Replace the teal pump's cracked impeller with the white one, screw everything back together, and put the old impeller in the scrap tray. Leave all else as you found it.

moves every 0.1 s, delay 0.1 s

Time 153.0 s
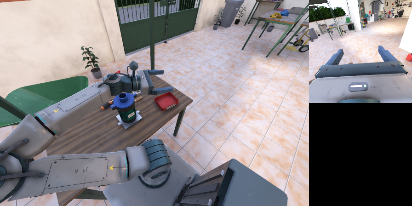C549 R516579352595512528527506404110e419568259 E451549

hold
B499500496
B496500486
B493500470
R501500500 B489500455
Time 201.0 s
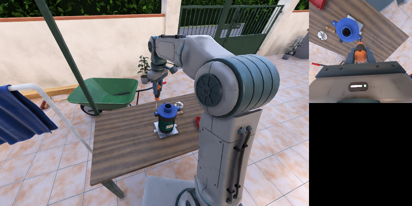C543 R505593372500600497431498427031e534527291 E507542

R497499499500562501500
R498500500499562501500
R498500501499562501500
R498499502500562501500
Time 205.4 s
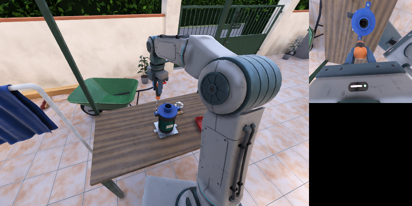C543 R505593373503600499562497421032e536527292 E507542

hold
hold
R500494500500507500500
R502488500501515500500
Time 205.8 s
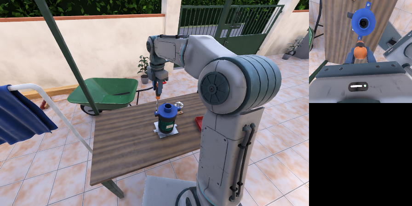C543 R505592373503600499561498421032e536527292 E507542

R506484502501529500500
R510483503502541501500
R513486505502551501500
R516489505502556501500
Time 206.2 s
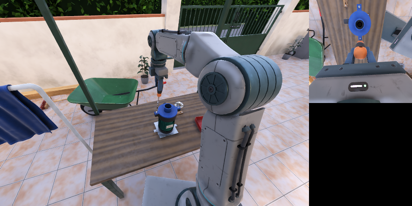C543 R507587374503600500528499404032e536527291 E507542

R517493505501559501500
R518495506502560501500
R517497506502559501500
R516498505502559502500
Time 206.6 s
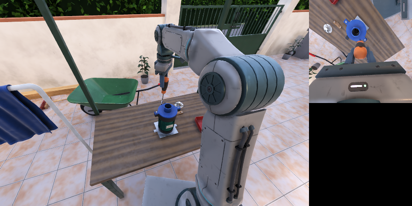C543 R513583376503600500449502414032e536527291 E507542

R516499505502560502500
R516499505502560502500
R515500506502559502500
R515501506501559502500
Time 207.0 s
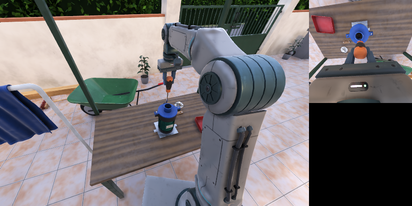C543 R520583378502600501402502481032e536527291 E507542

R515502505501560502500
R515502505501560502500
R515502505502559502500
R516503505502559502500
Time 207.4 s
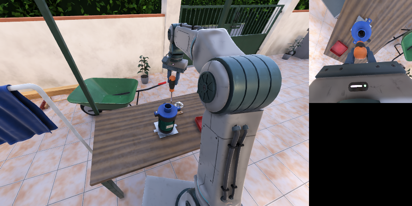C543 R526584381502600502421500561032e535528292 E507542

R516504505501559503500
R517505505501560503500
R518506506501560503500e495502504
R518507506501559503500
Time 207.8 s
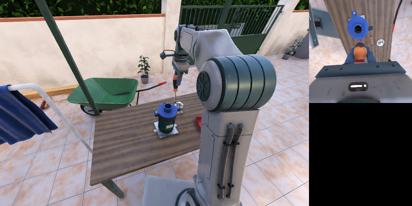C543 R534586383501600502504498600032e534528294 E507542

R516509506501554502500
R516511505501548502500
R511511504501536501500
R506509502501524501500
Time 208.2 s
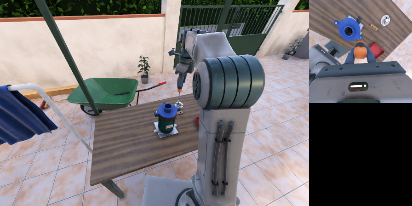C543 R540589385500600503565497576032e533529295 E507542

R502506501500512501500
hold
hold
hold
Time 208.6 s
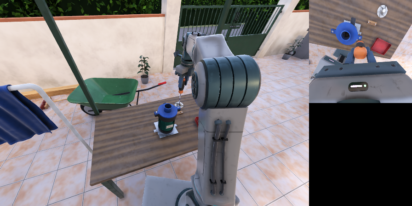C543 R541592386500600503580498560032e533529296 E507542

R501505498501500501500
R501511497502500502500
R501513497
R500510499500496500500
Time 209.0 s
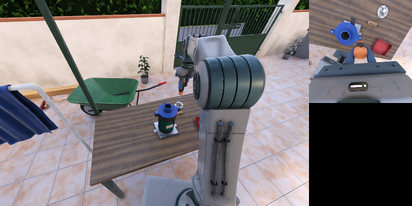C543 R541595385498600505580498560032e533529295 E507542

R500505500500475499500
R500504500500452499500
R500504500499439499500
R500504500499437499500
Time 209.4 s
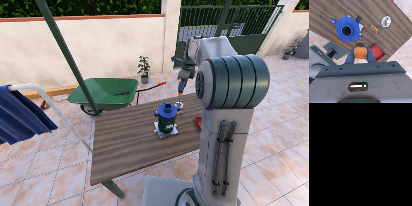C542 R541596385496600504547498588032e535529295 E507542

R500504500499436499500
R500504500499436499500
R500504500499436499500
R500504499499436499500
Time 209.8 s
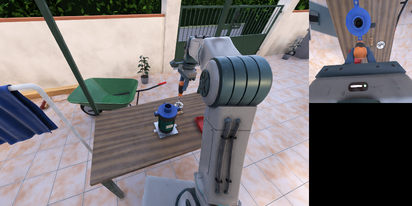C542 R541596385495600500461498592032e538529297 E507542

R500504499500436499500
R501504499499436499500
R501504500499436499500
R501504500499436499500
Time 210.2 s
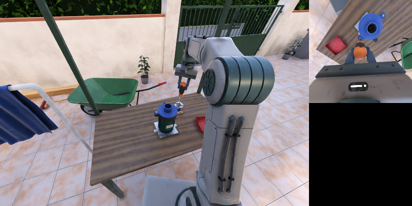C542 R541596385497600496404498527032e540530299 E507542

R500502501500436499500
R500502500500436499500
R500501501500436499500
R500501500500437499500
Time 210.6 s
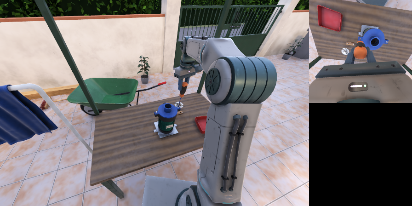C543 R542596385502600495419499441032e543531300 E507542

R500501500500437499500
R500501500500437500500
R500501501499436500500
R500501501499436499500
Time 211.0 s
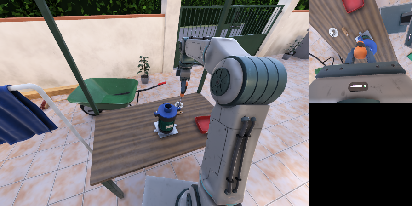C542 R542596385505600499495499400032e545530298 E507542

R499500500499437499500
R500499499500442500500
R500494499
R500488499499499500500
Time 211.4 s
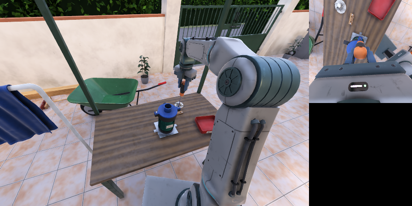C543 R542596385505600503571499429032e548529296 E507542

R500490500499530500500
R500496500500550500500
R500500500500560501500
R500499499500562501500
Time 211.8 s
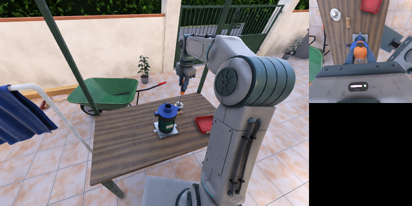C543 R542593385505600500531498405032e547529297 E507542

R500500499500562501500
R500500499500561501500
R500500500500561501500
R500499500500562501500
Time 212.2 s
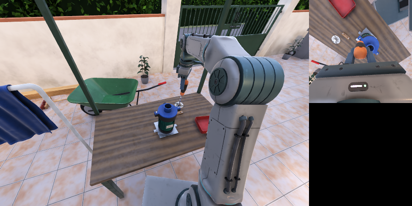C543 R542593385503600496447498415032e544530299 E507542

R500500500500562501500
R499500499500562501500
R499500500500562501500
R499499500500561501500
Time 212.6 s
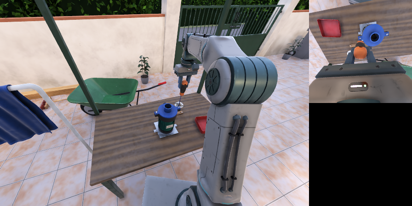C543 R541593385499600495401498487032e542530299 E507542

R500499500500561501500
R500500500500562501500
R500500500500562501500
R500499500500562501500
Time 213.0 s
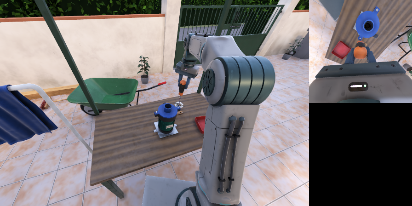C543 R541594385495600498434498575032e540530298 E507542

R500499500500562501500
R500499501500562501500
R500500501500561501500
R501500500500561501500
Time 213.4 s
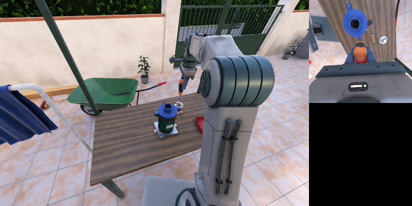C543 R541593385495600502505498600032e538529296 E507542

R501500500500562501500
R501499500500558500500
R500499500500538500500
hold
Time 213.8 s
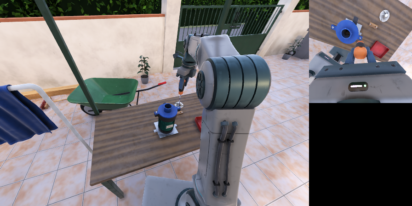C543 R541593385498600505576498564032e535529295 E507542

hold
R500500500500500500500
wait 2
R501503499501500501500
R501507498502500502500
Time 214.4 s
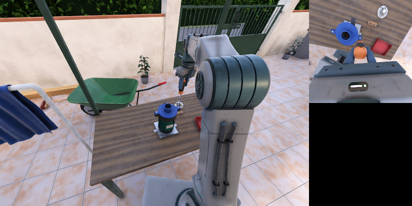C543 R541593385499600505580498560032e534529295 E507542

R501509498
R500508499501496500500
R500506501500475499500
R501502501500452499500
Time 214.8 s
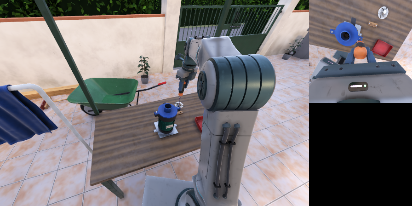C543 R541597385497600507579498561032e535528293 E507542

R501502501499440499500
R501502501500437499500
R500502501500436499500
R500502502500436499500
